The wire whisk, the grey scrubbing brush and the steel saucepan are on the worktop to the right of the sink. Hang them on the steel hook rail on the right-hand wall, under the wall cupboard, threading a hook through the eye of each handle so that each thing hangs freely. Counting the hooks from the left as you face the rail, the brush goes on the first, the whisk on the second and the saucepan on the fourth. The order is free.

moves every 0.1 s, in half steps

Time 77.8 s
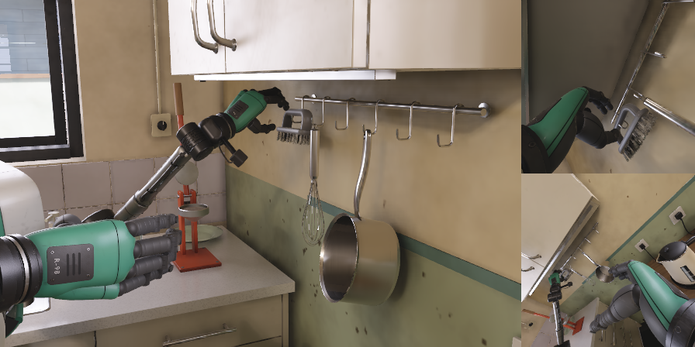C511 R457542389496509599600505504096t515488623i521606624m504606625r487607622l472604602e453617319 L505525544558524578454589507039t515480624i524426625m506426625r490460566l478461559e407589532

L449532473
L450538474
L453538474
L453538474
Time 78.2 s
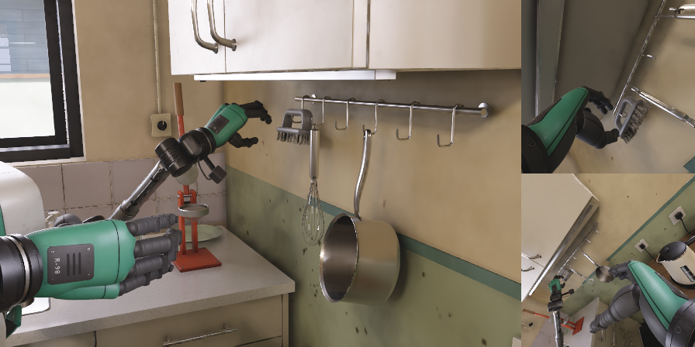C511 R457542389496509599600505504096t515488623i521606624m504606625r487607622l472604602e453617319 L496532539558524578454589507039t515480624i524426625m506426625r490460566l478461559e400594537

L456536477
L463532481
L471524486
L480516489
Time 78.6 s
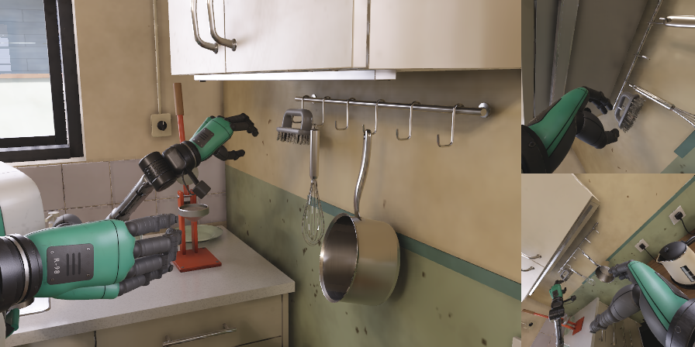C511 R457542389496509599600505504096t515488623i521606624m504606625r487607622l472604602e453617319 L488538535558524578454589507039t515480624i524426625m506426625r490460566l478461559e395598540

L487510493
hold
hold
hold
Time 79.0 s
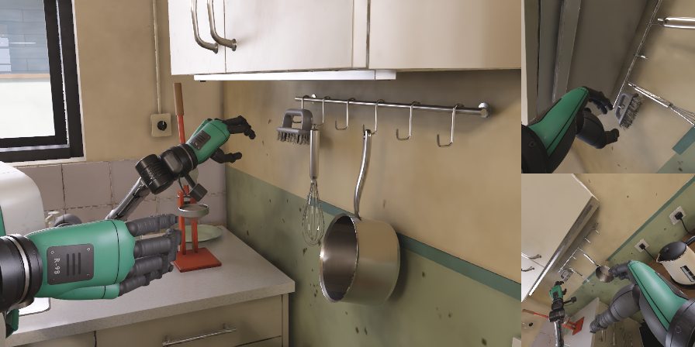C511 R457542389496509599600505504096t515488623i521606624m504606625r487607622l472604602e453617319 L487539534558524578454589507039t515480624i524426625m506426625r490460566l478461559e394599541

hold
hold
hold
hold
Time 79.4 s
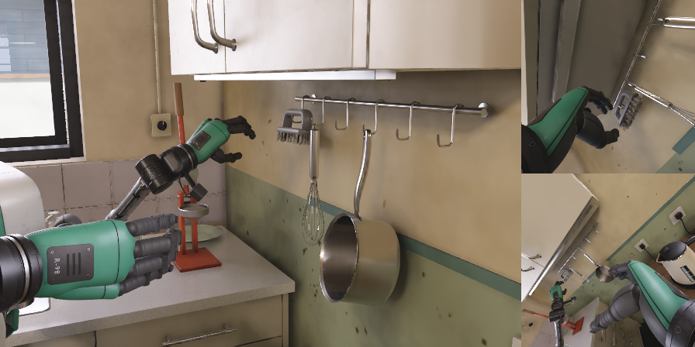C511 R457542389496509599600505504096t515488623i521606624m504606625r487607622l472604602e453617319 L487539534558524578454589507039t515480624i524426625m506426625r490460566l478461559e394599541

hold
hold
hold
hold
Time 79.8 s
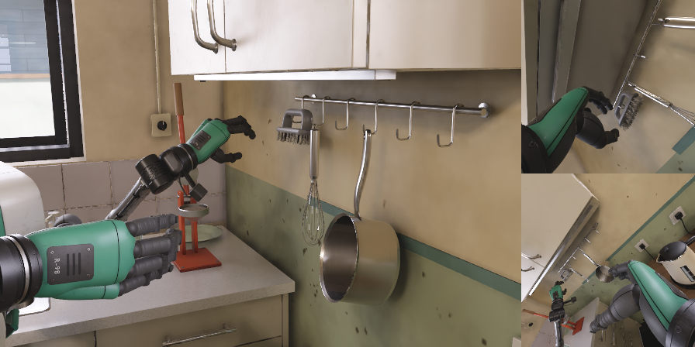C511 R457542389496509599600505504096t515488623i521606624m504606625r487607622l472604602e453617319 L487539534558524578454589507039t515480624i524426625m506426625r490460566l478461559e394599541

done
